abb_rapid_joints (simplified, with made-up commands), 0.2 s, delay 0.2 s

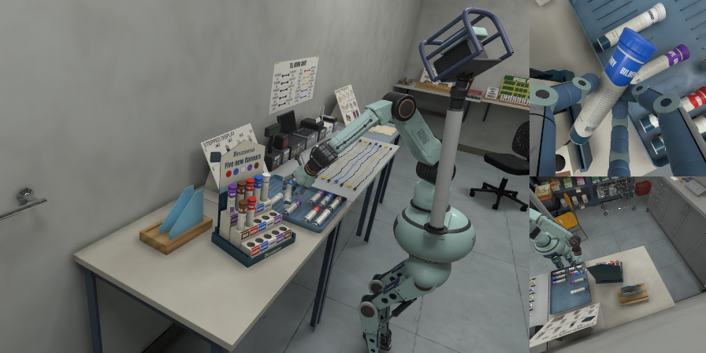R joints -51 33 90 -51 53 -129, 467 372 153, 52 -21 -83, -76 -56 -34, 18, tips 0 -30 148, 7 7 148, -7 7 148. Torso joints 278. Base. Camera -80 1707 853, 41 -81 -41, -86 -49 11
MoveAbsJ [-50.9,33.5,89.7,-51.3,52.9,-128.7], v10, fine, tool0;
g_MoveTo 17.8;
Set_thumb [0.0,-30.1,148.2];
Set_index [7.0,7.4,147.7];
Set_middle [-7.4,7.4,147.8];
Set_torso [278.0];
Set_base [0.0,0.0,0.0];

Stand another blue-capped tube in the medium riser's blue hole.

MoveAbsJ [-62.0,34.9,94.4,-79.9,59.5,-121.9], v600, fine, tool0;
g_MoveTo 3.0;
Set_thumb [0.0,-2.3,136.3];
Set_index [3.7,-9.4,142.0];
Set_middle [-2.7,-10.3,141.2];
Set_base [0.0,0.2,0.0];
